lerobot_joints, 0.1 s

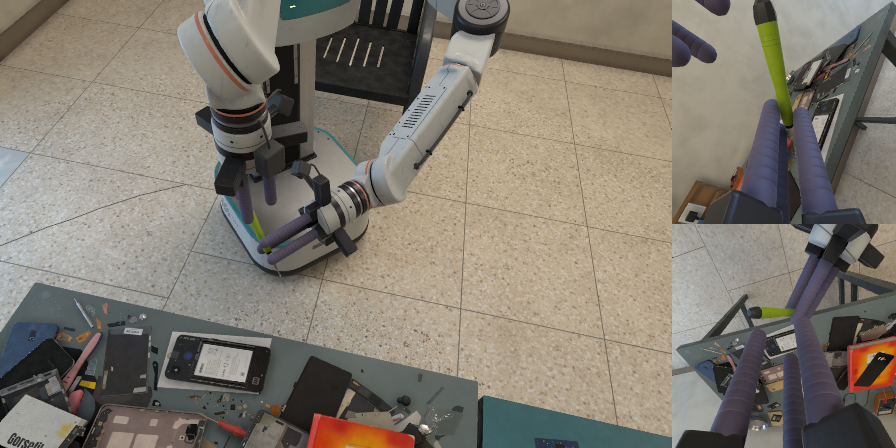R joints 148 -11 -33 96 49 -74 -4, 592 -397 998, 1 0 -100, 23 97 0, 36. L joints 82 -4 73 65 58 -27 0, 616 -392 903, 10 -100 0, -74 -8 -67, 18. Torso joints 637. Camera 988 -550 1513, -47 36 -80, 55 84 6
{"right_j1.pos": 148.0, "right_j2.pos": -11.0, "right_j3.pos": -32.5, "right_j4.pos": 95.9, "right_j5.pos": 49.2, "right_j6.pos": -74.2, "right_j7.pos": -3.7, "right_grip.pos": 31, "left_j1.pos": 81.5, "left_j2.pos": -3.6, "left_j3.pos": 72.8, "left_j4.pos": 65.1, "left_j5.pos": 58.1, "left_j6.pos": -27.3, "left_j7.pos": 0.5, "left_grip.pos": 15, "t1.pos": 636.9}

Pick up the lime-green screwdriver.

{"right_j1.pos": 146.5, "right_j2.pos": -11.8, "right_j3.pos": -33.7, "right_j4.pos": 92.1, "right_j5.pos": 51.7, "right_j6.pos": -78.1, "right_j7.pos": 6.8, "right_grip.pos": 31, "left_j1.pos": 83.3, "left_j2.pos": -4.2, "left_j3.pos": 70.1, "left_j4.pos": 65.0, "left_j5.pos": 63.4, "left_j6.pos": -28.6, "left_j7.pos": 20.0, "left_grip.pos": 0, "t1.pos": 636.6}
